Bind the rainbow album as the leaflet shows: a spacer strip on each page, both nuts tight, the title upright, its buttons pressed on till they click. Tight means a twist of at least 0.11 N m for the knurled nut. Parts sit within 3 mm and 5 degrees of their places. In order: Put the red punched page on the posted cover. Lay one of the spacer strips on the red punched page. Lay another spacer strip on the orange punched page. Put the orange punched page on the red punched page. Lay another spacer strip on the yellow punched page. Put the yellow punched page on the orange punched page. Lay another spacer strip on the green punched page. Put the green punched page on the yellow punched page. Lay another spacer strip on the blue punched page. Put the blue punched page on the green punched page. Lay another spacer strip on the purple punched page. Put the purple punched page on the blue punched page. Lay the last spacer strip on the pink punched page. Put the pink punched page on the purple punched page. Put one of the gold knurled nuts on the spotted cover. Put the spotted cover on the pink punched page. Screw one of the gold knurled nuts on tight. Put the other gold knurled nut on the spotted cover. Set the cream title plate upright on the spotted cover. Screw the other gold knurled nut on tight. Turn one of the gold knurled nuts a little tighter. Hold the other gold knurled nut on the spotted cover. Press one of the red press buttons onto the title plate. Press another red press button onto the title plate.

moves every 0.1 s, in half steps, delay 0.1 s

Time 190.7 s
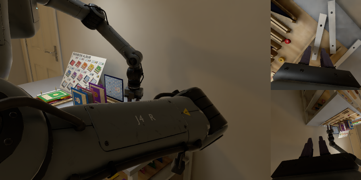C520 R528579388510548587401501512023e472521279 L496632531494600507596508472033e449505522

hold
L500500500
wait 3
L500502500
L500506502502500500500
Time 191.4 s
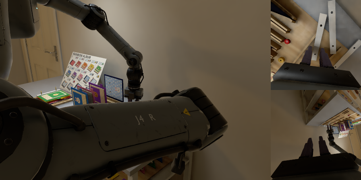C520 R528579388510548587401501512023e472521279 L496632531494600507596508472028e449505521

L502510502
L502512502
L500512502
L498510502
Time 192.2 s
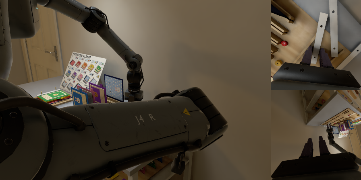C520 R528579388510548587401501512023e472521279 L496636532494599508596508472029e450508519

hold
hold
hold
hold
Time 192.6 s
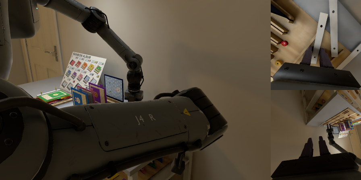C520 R528579388510548587401501512023e472521279 L496636532494599508596508472028e450508519

hold
L500500500500500500496
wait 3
L500500500500500500496
hold
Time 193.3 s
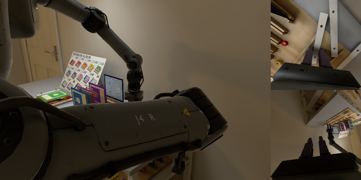C520 R528579388510548587401501512023e472521279 L496636532494599508596508472020e450508519

L500500500500500500496
hold
L500500500500500500496
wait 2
L500494500
L500488500
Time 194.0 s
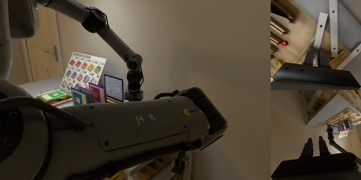C520 R528579388510548587401501512023e472521279 L496636532494599508596508472019e450508519

L500482498
L498480496
L498480496
L498482498
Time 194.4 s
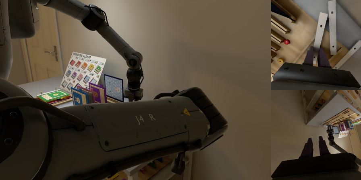C520 R528579388510548587401501512023e472521279 L496632531494599508596508472019e449504522

L498486498
L500492498
L502496498
hold
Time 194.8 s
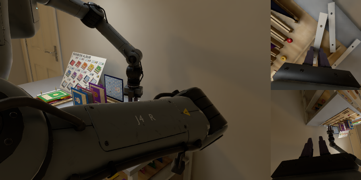C520 R528579388510548587401501512023e472521279 L496629531494599508596508472019e448503523

hold
hold
L498488496
L495476490
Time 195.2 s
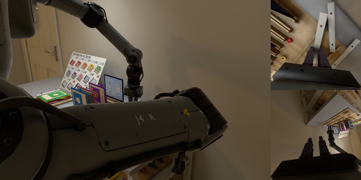C520 R528579388510549587401501512023e472521279 L496628530494599508596508472019e448502524

L495468488
L495464484500498500500
L498462480500494500500
L498462476498490500500
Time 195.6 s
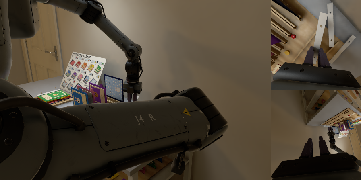C520 R528579388510548587401501511023e472521279 L495620527494599508596508474019e445497528

L500464472498484500500
L499468470498478498500
L503470468498474498500
L505470467498472498500
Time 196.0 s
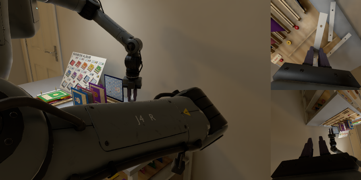C520 R528579388510548587401501511023e472521279 L495613521495600506599506487019e443494530

L507472465498470498500
L505474463498468498500e502490502
L503474464498468498500
L505474465498468498500
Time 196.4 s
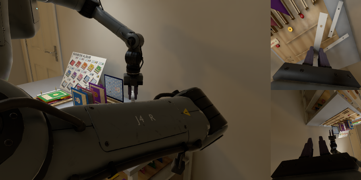C520 R528579388510548587401501511023e472522278 L496606513495600503599504514019e443492531

L503474468498468498500
L503474466498468496500
L503474466498468496500
L503476466498468498500
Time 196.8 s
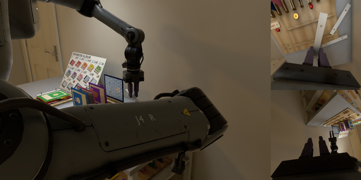C520 R528579388510548587401501511023e472522278 L497600505497600501592502538019e442491532

L505478465498470498500
L505480467498470498500
L501480470498468498500
L502480472498468498500
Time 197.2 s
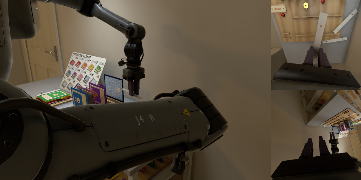C520 R528579388510548587401501512023e472522278 L497596499499600499582502557019e442491531

L500484474498468498500
L500490476500468496500e502498500
L498494476500468496500
L498494478498468498500
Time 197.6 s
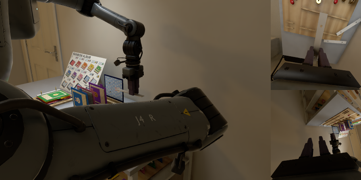C520 R528579388510548587401501511023e472522278 L497593492502600498563500578019e442492531

L498496480498470498500
L496498478500470498500
L494496478500468496500
L496496480500468496500
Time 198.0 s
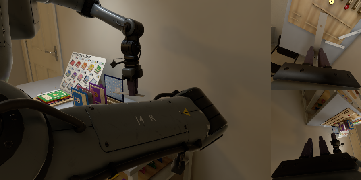C520 R528579388510549587401501512023e472522278 L496592487505600498542500591019e442493531

L496496480500468498500
L498496480498468498500
L496498480498468496500
L494498480500468496500
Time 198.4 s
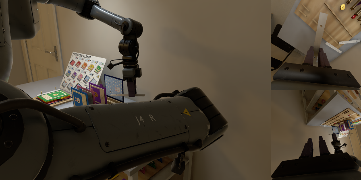C520 R528579388510548587401501512023e472522278 L495591483507600499518500598019e442495530

L496496478500470498500e509500493
L498496478500470498500
L498496480500468498500
L496496480498468498500
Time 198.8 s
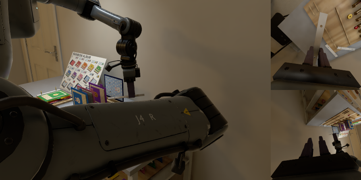C520 R528579388510548587401501512023e472521279 L494590478509600501494500600019e444496529

L496496480498472496500
L494498482500474496500
L497498486500478498500
L497498488500482500500
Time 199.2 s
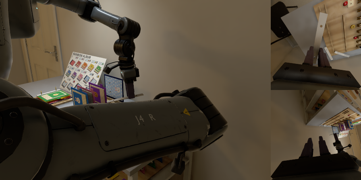C520 R528579388510548587401501512023e472521279 L493590474511599502474501596019e445498527

L497498492500488500500
L500500496500494500500
hold
hold
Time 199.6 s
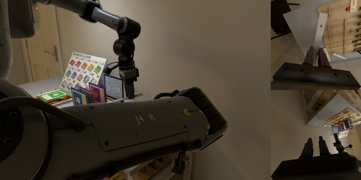C520 R528579388510548587401501512023e472521279 L493589473511599503468501595019e446498527

hold
B499501504
B498505515
B495509530
B493514544
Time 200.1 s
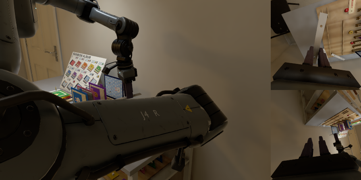C520 R527579395506549587400501507023e475521283 L488589478511599503463501593019e439498529

B491517556
B489519564
B488520568
B488520567
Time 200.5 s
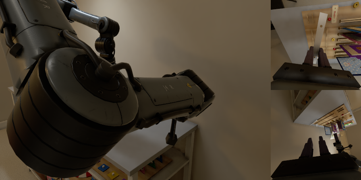C520 R518579423490548587401501488023e489521303 L463589497510599505446501584019e405498538

B489519563
B491517555
B493513543
B495509530
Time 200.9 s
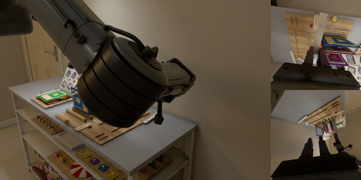C520 R505579447475548584404501471023e497521323 L438589510509599507433501574019e374498540

B498504515
B501502508
B503506516
B506513532
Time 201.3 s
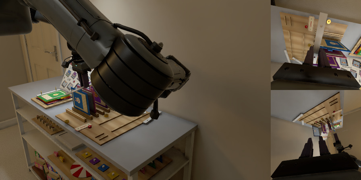C520 R503579451472549583406501467023e499521327 L434590512509599507430501571019e369498540

B508520547
B509524558
B510527565
B510528568
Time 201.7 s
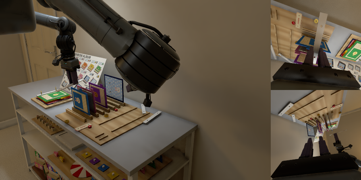C520 R488579481457548576413501451023e507521359 L409589528507599509418501557019e340498544

B510527567
B509525562
B508522553
B507517542
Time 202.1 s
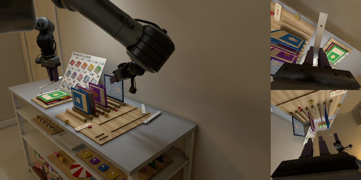C520 R467579508443548567424501435023e509521392 L380589540506599510409501541019e310498542

B505511528
B502505512
hold
hold
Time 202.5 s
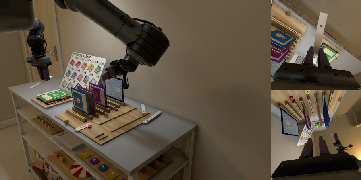C520 R460579515440549564428501431023e508521401 L372589542505599510407501536019e301498540

hold
hold
L500500500
hold
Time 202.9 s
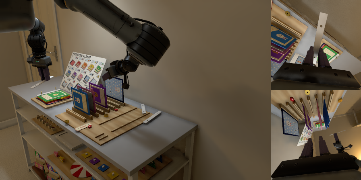C520 R460579515440549564428501431023e508521401 L373589542505599510407501536019e302498540

hold
R485512493500498500500
R471524486
R460534481500498500500
R456538478500496500500
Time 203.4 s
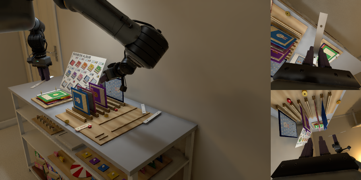C520 R455584512439549563429501430023e506524400 L373589542505599510407501536019e302498540

R454542478500494500500
R454544482
R459542487500498500500
R463540493500498500500
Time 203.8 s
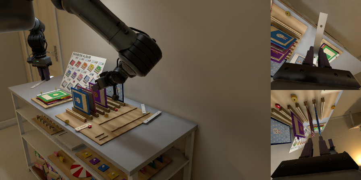C520 R445593508437548561431501428023e502529399 L372589542505599510407501536019e302498540

R476536502500498500500
R483532508
R489526507
R493520507
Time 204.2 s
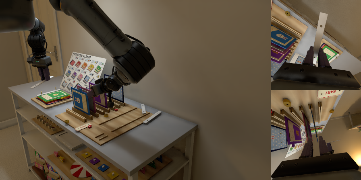C520 R441601509436548560431501427023e498534402 L372589542505599510407501536019e302498540

R496514504
R498510502
R498504502
hold
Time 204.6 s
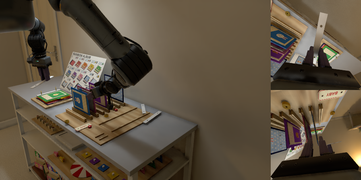C520 R440603510436548560431501427023e497535403 L373589542505599510407501536019e302498540

hold
hold
R493506507
R483512515
R474516522
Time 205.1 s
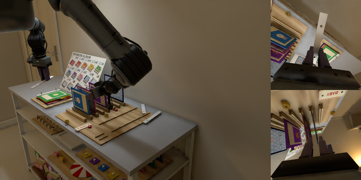C520 R439604511436548560431501427023e495537404 L373590542505599510407501536019e302498540

R472520524
R474520524
R478518522
R485514513500498498500
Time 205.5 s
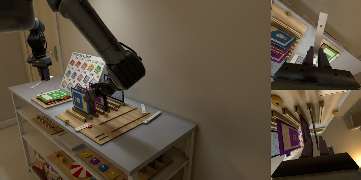C520 R433607516436548560431501427023e492541409 L372589542505599510407501536019e302498540

R493506509
R498502504
R498502500
hold
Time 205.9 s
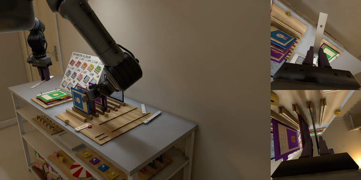C520 R431609518436549560432501427023e490543411 L373589542505599510407501536019e302498540

R500500500500500500477
hold
hold
hold
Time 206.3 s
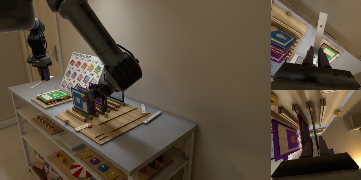C520 R431610518436549560432501427014e490543411 L372589542505599510407501536019e302498540

hold
hold
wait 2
R500486500
R500472498
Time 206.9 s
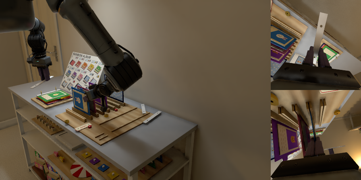C520 R431609518436549560432501426005e490542411 L372589542505599510407501536019e302498540

R500464498
R502458498
R506450496500500502500
R509442493
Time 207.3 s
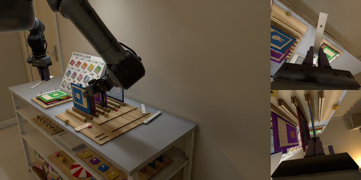C520 R431600517436549560432501427005e494539408 L372589542505599510407501536019e302498540

R511434493
R511432489
R513432487500502504500
R513436487499504506500
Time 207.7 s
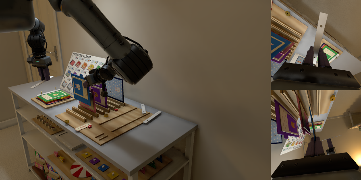C520 R434586515436548560432501427005e499533404 L373589542505599510407501536019e302498540

R507446487497506510500
R503458490497508514500
R497472494498512520500
R492482497496514522500
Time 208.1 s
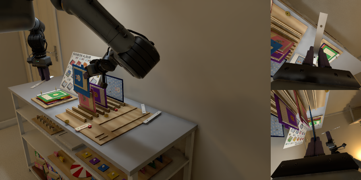C520 R435575513436544563428493431005e501530399 L373589542505599510407501536019e302498540

R488490497494514525500
R490492499494516527500
R490494501496518528500
R488494501496518528500
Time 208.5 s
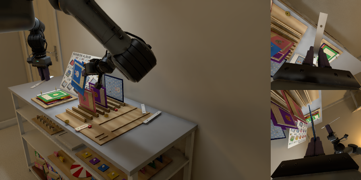C520 R433572512436534569423475441005e497532394 L373589542505599510407501536019e302498540

R490494499494516527500
R490494499494516527500
R490494499494516527500
R492496499494518527500
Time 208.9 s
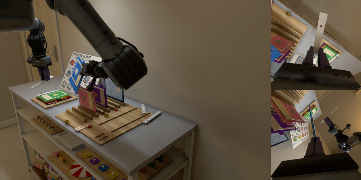C520 R431571512438525575423459451005e492535390 L373589542505599510407501536019e302498540

R492496499494518527500
R492496499494516529500
R492496499494516529500
R492500499494516527500
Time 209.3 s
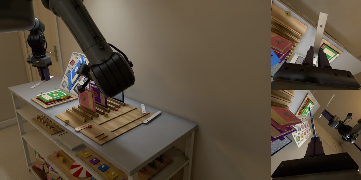C520 R429569512444516581429441463005e484538385 L372589542505599510407501536019e302498540

R490500499494516527500
R490502499494518527500
R490506497494518527500
R490508497494516527500
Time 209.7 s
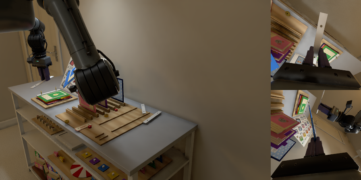C520 R426569512454509588440423477005e471542379 L373589542505599510407501536019e302498540

R490508499494516527500
R490508497494518527500
R492510497494518527500
R492510497494516527500
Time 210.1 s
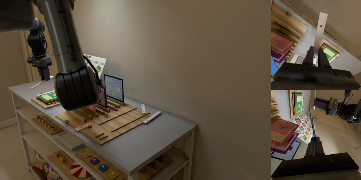C520 R424571512465505593455411488005e460544375 L372589542505599510407501536019e302498540

R492508497494516527500
R492510497494516527500
R490510497496516524500
R492508497496514522500
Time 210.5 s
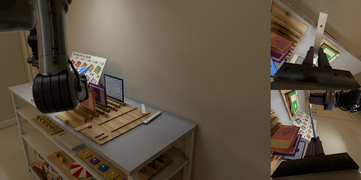C520 R423573511476503597473404496005e448544373 L372589542505599510407501536019e302498540

R494508497496512520500
R496506498497510514500
R498502498499506508500
R498500498499504506500
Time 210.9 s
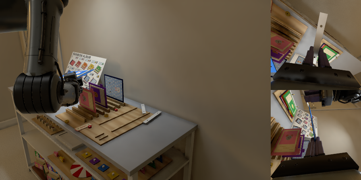C520 R421574511484503599486401501005e441544371 L372589542505599510407501536019e302498540

hold
hold
hold
R500500500
B501504498
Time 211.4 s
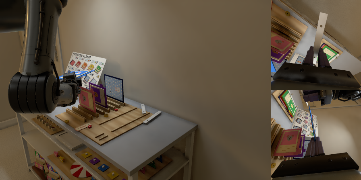C520 R421574511485503599488401501005e440544371 L373589542505599510407501536019e302498540

B503512493
B505521489
B506529485
B508537481
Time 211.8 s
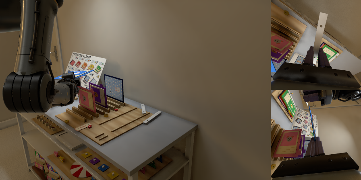C520 R418574513487503599488401502005e431544374 L370590545505599510408501538019e298498547

B510543477
B512549473
B513555471
B514559469
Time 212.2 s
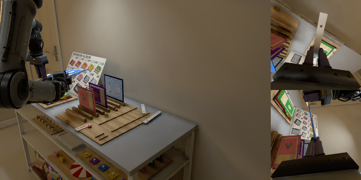C520 R407574521495503600488401503005e408544383 L361590557506599510411501545019e289498566

B516562467
B517564465
B516565465
B516566465
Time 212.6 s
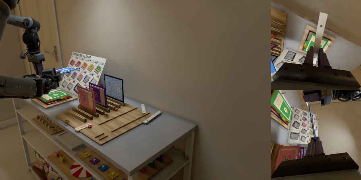C520 R392574535506503600489401504005e378544397 L351589576507599509416501554019e280498592

B516565465
B516563466
B515560468
B514556470
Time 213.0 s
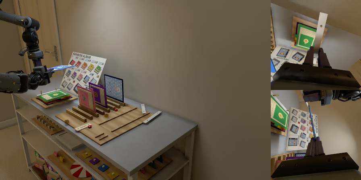C520 R379574550516503599489401505005e351544414 L342589595508599508422501563019e274498619

B512550473
B510544476
B509538480
B507531483
